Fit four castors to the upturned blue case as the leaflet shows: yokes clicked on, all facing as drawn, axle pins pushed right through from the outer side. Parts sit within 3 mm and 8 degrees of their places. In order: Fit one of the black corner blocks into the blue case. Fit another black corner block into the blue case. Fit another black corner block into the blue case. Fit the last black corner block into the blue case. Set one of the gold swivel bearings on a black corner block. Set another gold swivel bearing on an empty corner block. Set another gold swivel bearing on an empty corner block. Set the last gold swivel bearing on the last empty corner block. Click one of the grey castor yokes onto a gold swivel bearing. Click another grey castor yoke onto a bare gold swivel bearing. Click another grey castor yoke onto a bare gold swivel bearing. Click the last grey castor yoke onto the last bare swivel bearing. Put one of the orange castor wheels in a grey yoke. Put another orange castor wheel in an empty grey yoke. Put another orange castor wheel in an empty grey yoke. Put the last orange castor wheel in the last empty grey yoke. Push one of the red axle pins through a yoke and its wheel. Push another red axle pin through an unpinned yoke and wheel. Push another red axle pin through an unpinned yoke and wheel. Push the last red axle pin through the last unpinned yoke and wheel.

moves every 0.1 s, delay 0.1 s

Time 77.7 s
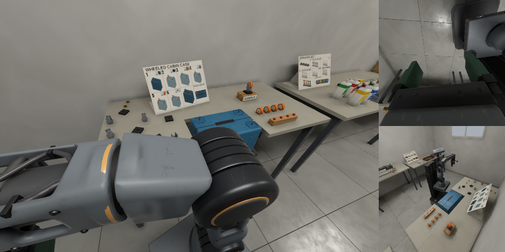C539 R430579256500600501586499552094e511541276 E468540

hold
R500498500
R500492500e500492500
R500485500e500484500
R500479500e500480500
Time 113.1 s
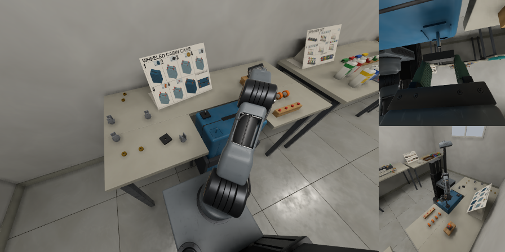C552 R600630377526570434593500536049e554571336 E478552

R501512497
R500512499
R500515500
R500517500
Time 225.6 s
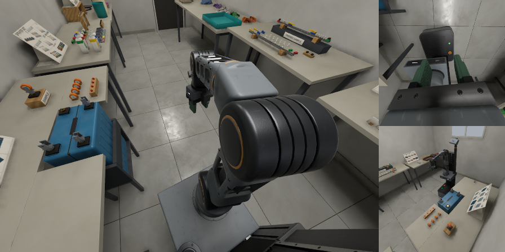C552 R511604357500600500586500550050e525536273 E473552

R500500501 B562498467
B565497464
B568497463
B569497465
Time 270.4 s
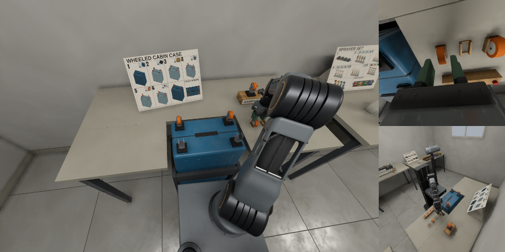C552 R594640372500600500599500512037e559550306 E495552

R499510500
R500505500
hold
hold
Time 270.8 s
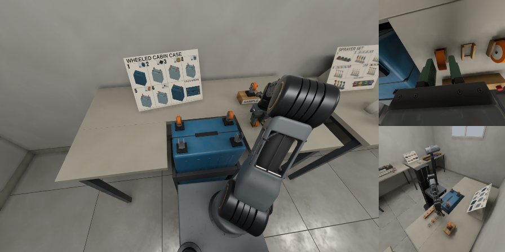C552 R594644372501600500599499512026e560551307 E495552

hold
hold
hold
hold
R500494500
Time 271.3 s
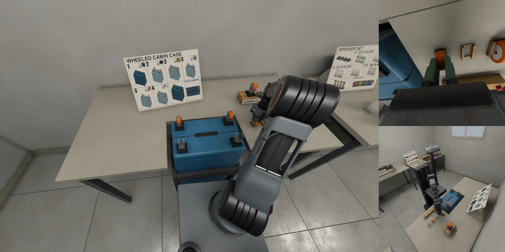C552 R594644372501600500599499512016e560551307 E495552

R499486500
R499474500
R498465499
R496460498
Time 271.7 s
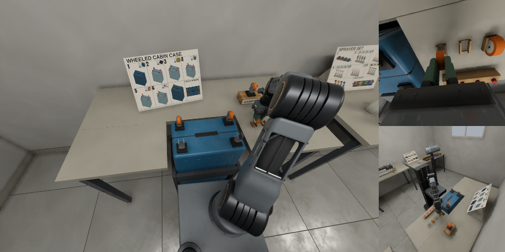C552 R594636371501600500599499512016e559549305 E495552

R493458498
R486458495
R478462492
R468472488
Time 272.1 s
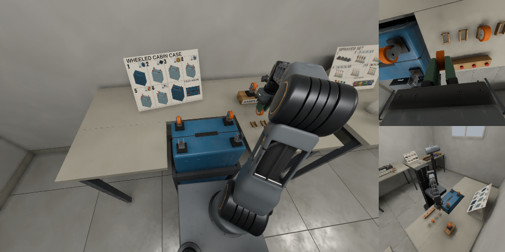C552 R589617370501600500599499512016e554544298 E495552

R460482485499500501500
R454491483
R452497482
R451500482
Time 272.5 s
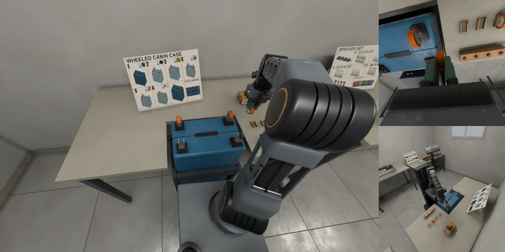C552 R571611363501600500599499512016e546539287 E495552

R451501481
R451501481
R451500482
R451500482
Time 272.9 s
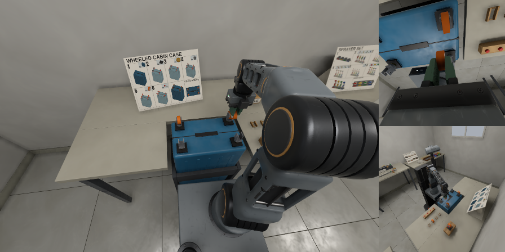C552 R549611355501600500599499512016e540537276 E495552

R451501481
R450501481
R450501482
R451501482
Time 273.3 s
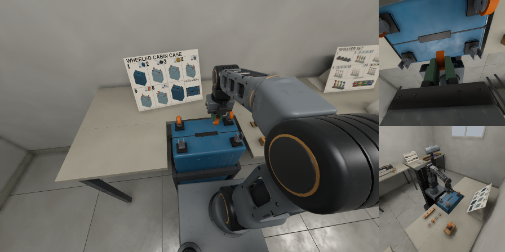C552 R527611347501600500599499512016e539536268 E495552

R451501481
R451501482
R452502482
R455504483
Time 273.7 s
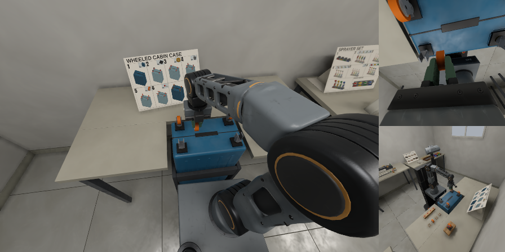C552 R506611339501600500599499512016e540536266 E495552

R460505485
R471506490
R483506495
R493504498
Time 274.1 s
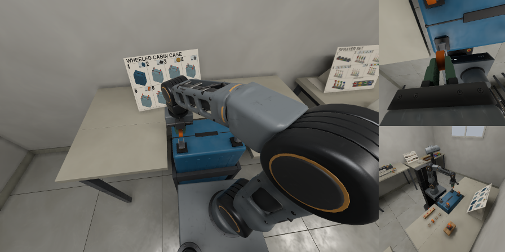C552 R491613333501600500599499512016e538536268 E495552

hold
hold
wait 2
R502502497
R504505495
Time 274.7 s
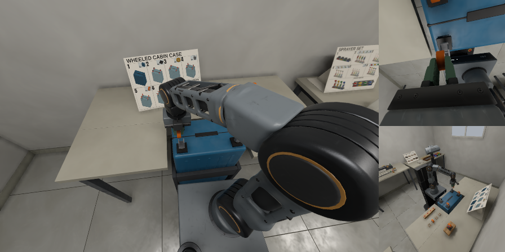C552 R490614333500600500599500512016e538536268 E495552

R505509494
R505512494
R503511496
R501510499
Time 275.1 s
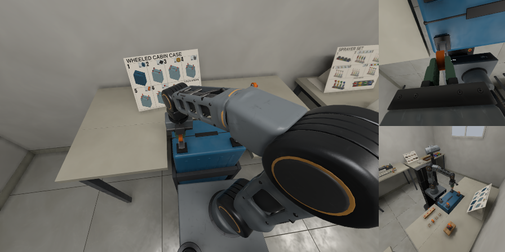C552 R492618331500600500599500512016e539536267 E495552

R500513500
R500515500
R500516500
R500517500
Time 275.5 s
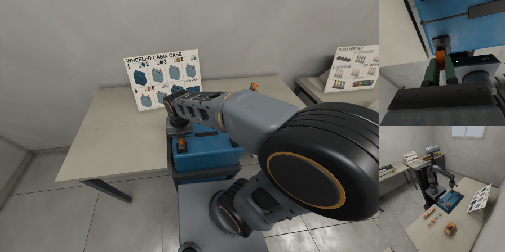C552 R492623330500600500599500512016e537536269 E495552

R500514500
R501510500
R501509500
hold
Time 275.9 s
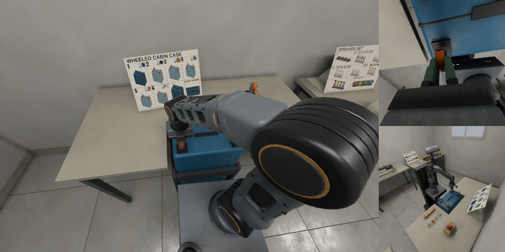C552 R492628331500600500599500512016e536537272 E495552

hold
R500505500
R500501500499501500518
R500500500
R500500500500500500500
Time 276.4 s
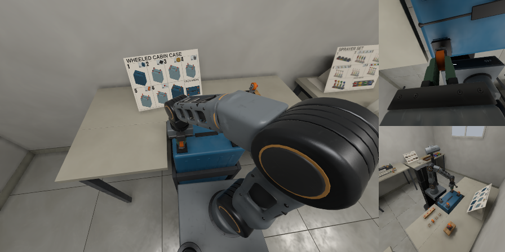C552 R492628330500600500599500511017e536537271 E495552

hold
hold
hold
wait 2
R500494500
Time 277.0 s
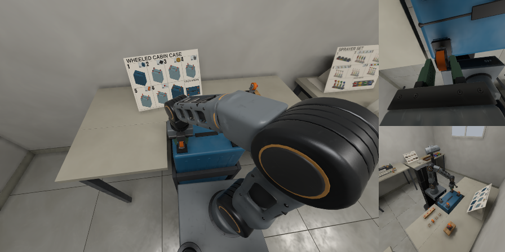C552 R492628330500600500599500512034e536537271 E495552

R502488500500500500503
R508485502
R517485506
R530490511
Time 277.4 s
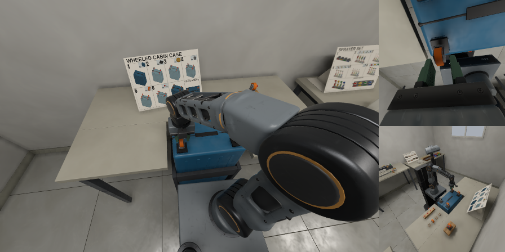C552 R495623331500600500599500512034e538536269 E495552

R542494515
R548498517
R550499518
R551500518
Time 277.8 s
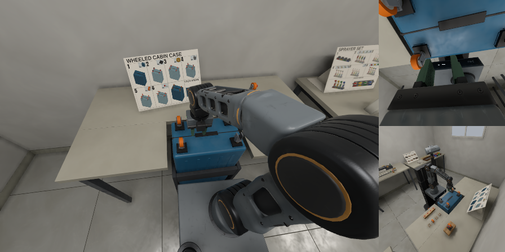C552 R513620337499600499599501512037e540536265 E495552

R551501518
R551501518
R551500518
R551500518
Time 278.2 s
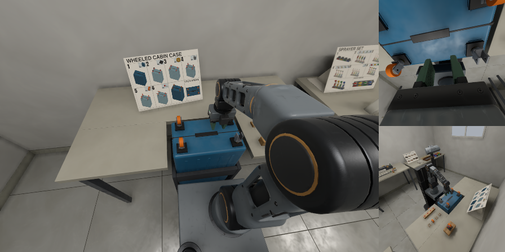C552 R536620345499600499599501512037e539536267 E495552

R551501519
R552501518
R552501518
R551500518501499499500
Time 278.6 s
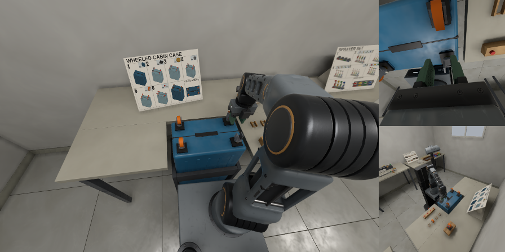C552 R558620353499600499599501512037e541537276 E495552

R551501518
R551501518
R551501519
R551501518
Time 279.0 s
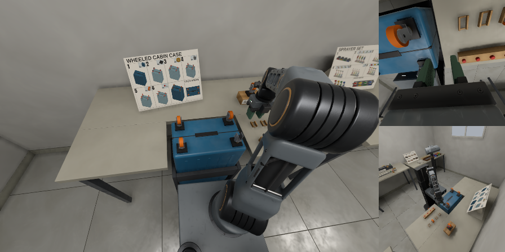C552 R580620360499600500599501512037e548540287 E495552

R551501518
R551503518
R551506518
R550511518
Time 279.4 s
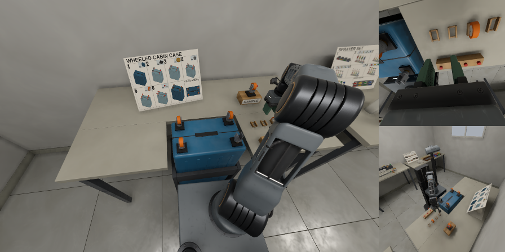C552 R603621368499600500599501512037e558546298 E495552

R547517517
R538526514
R527531510
R514526506
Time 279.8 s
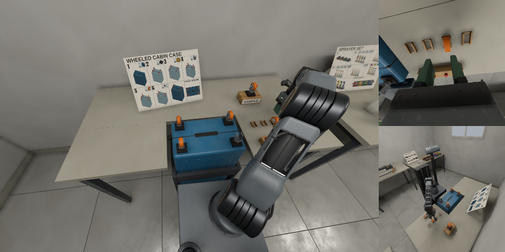C552 R621629374499600499599501512037e571557309 E495552

R505518502
R501509501
hold
hold
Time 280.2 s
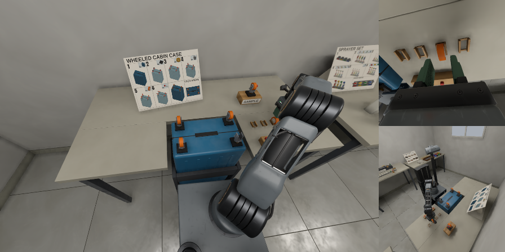C552 R624636375500600500599500512037e574561312 E495552

hold
hold
R500504500
R500509500
R500514500
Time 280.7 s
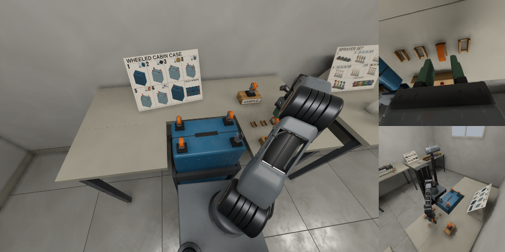C552 R624637375500600500599500512037e574561312 E495552

R500517500500501499463
R499515500
R499510500
R500505500
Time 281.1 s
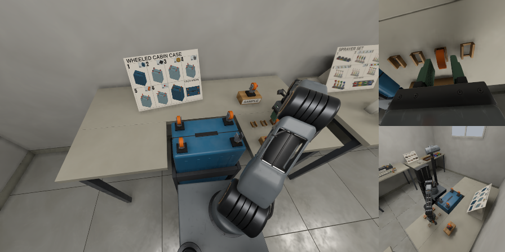C552 R624644375501600500599499512037e575563313 E495552

hold
hold
hold
hold
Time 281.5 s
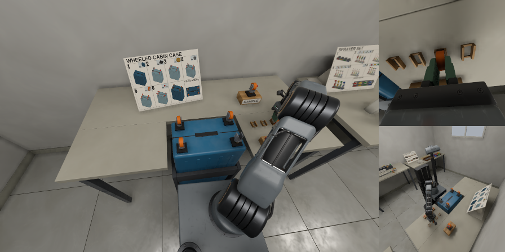C552 R624644375501600500599499512016e575563313 E495552

hold
hold
R500493500
R500485500
R499472499
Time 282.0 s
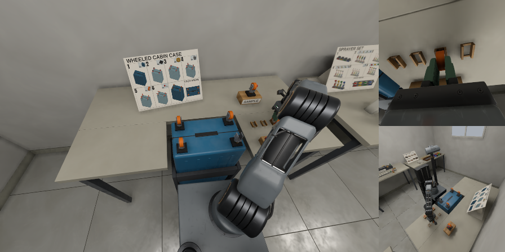C552 R624642375501600500599499512016e575563313 E495552

R498462499
R493456497
R488456494
R478460489
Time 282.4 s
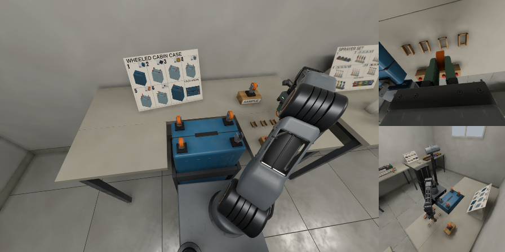C552 R621625374501600500599499511016e572558309 E495552

R468468484
R459481479
R454492476
R452498474
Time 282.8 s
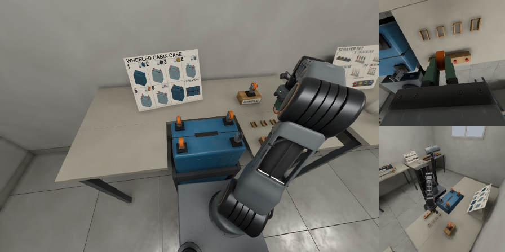C552 R606614366501600500599499511016e562547300 E495552

R451500474
R451500474
R451500474
R451500474
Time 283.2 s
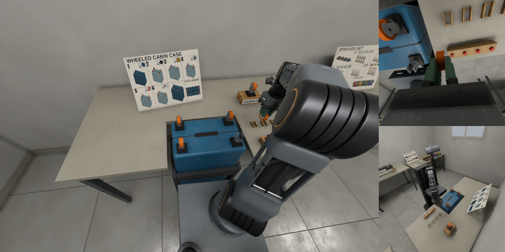C552 R585614355501600500599499511016e549539285 E495552

R451500475
R454501476
R459501478
R470500485
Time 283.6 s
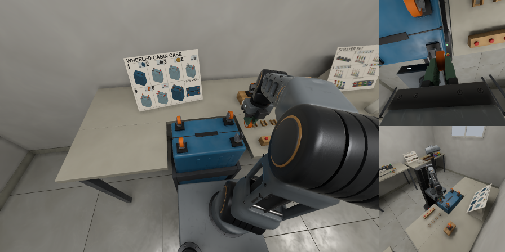C552 R564614344501600500599499511016e540536270 E495552

R482500491
R492501496
R498500499500500501500
R500500500
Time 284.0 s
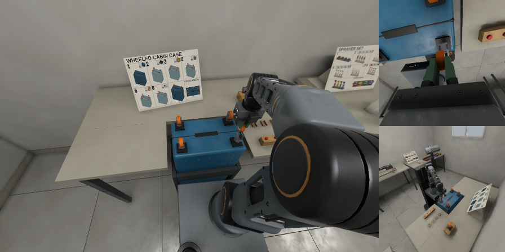C552 R557614341501600500599499512016e538536263 E495552

R500500500
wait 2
R501502498
R503505495
R504508493500499500500
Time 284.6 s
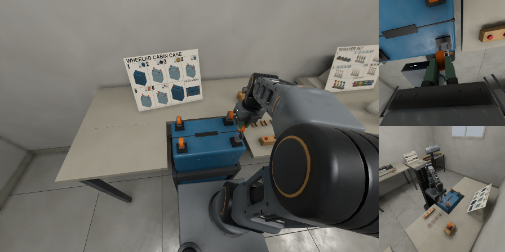C552 R558615340500600500599500512016e538536263 E495552

R504511494
R502512496
R501511499
R500513500
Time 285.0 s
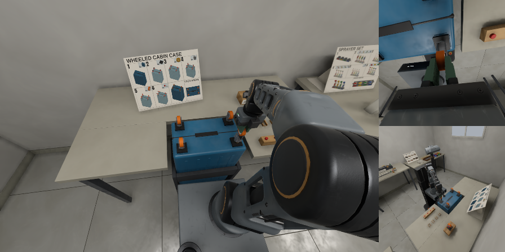C552 R559619338500600500599500512016e538536263 E495552

R500515500
R500516500
R500516500
R500514500
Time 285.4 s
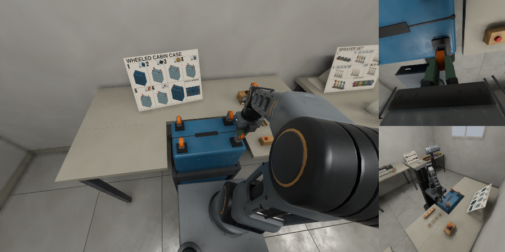C552 R559625338500600500599500513016e539536266 E495552

R500511500
R500508500
hold
hold
R500504500
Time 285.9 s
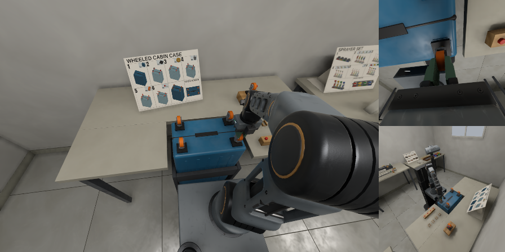C552 R559628338500600500599500513016e540536268 E495552

R500501500499500500518
R500500500
hold
hold
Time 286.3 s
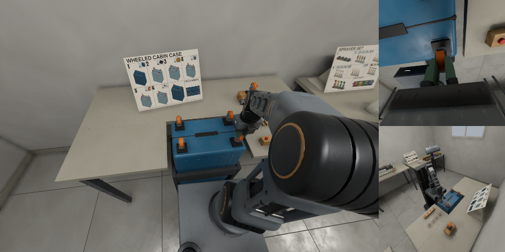C552 R559628338500600499599500513017e539536267 E495552

hold
hold
hold
hold
R500494500
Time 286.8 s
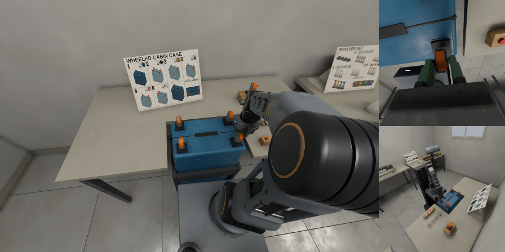C552 R559628338500600499599500513034e539536268 E495552

R501488500501500500500
R505485501502500500500
R513486502504500501500
R526489505507500501500
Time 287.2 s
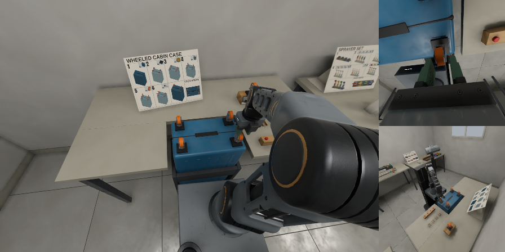C552 R561623338500600502599500513034e539536265 E495552

R538493507511500501500
R546496508513500502500
R549499508514501502500
R551501509515501501500
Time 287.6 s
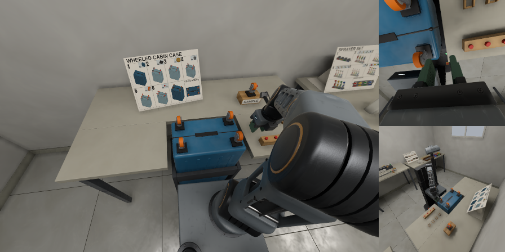C552 R578620341497598519599501513034e539536266 E495552

R551503509515500501500
R550509508515500501500
R548514508514501501500
R538521506511501500500
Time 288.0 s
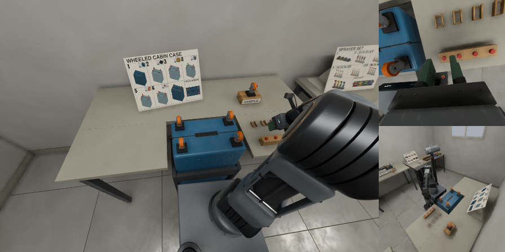C552 R602623345494590543599501512034e549538275 E495552

R527526504508501500500
R515523502
R506516501
R500508500501500500500
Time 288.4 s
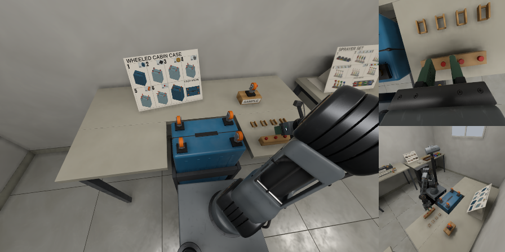C552 R610632346494587549599500512034e557540280 E495552

hold
hold
hold
hold
R499504501
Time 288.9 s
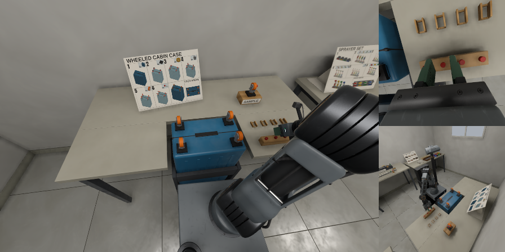C552 R610633346494587550599500512034e558540281 E495552

R498508501
R498514501
R499518500499500499466
R499516500
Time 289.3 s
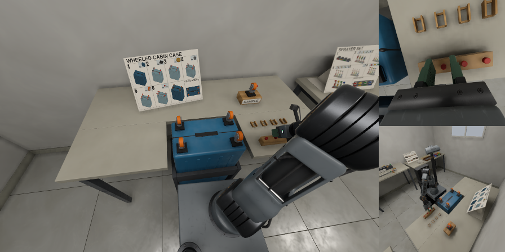C552 R609639347494587549599500512034e560541283 E495552

R500511500500500500500
hold
hold
hold
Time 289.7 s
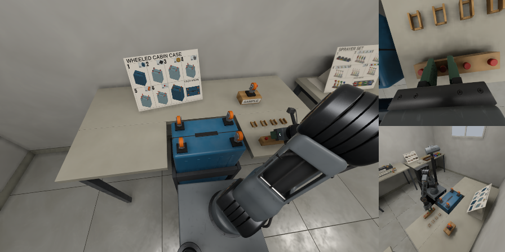C552 R609642347494587549599500512021e562542284 E495552

R500500500
hold
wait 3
R500493500
R500485500
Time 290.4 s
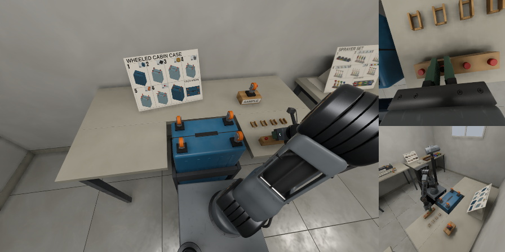C552 R609642347494587549599500512013e562542284 E495552

R499472500
R499462501500499500500
R496456501499498500500
R493455501498498500500
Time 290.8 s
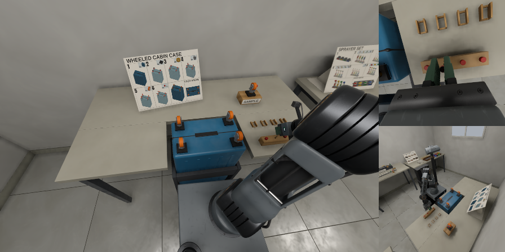C552 R609630347494587549599499512013e556539280 E495552

R485457501496496500500
R475461502493492499500
R463471503490488498500
R453482503487486497500
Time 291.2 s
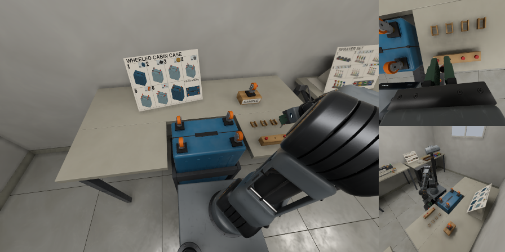C552 R602611347492590543598499519013e547537273 E495552

R447493503485484496500
R445499503484483495500
R445501503484483494500
R445502502485483493500
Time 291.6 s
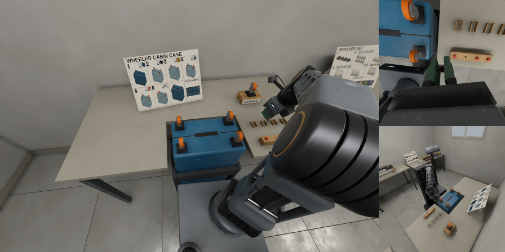C552 R577606348493598517590499543013e540536269 E495552

R445502502486483492500
R445501503486483491500
R446501504487483490500
R446502504488483490500
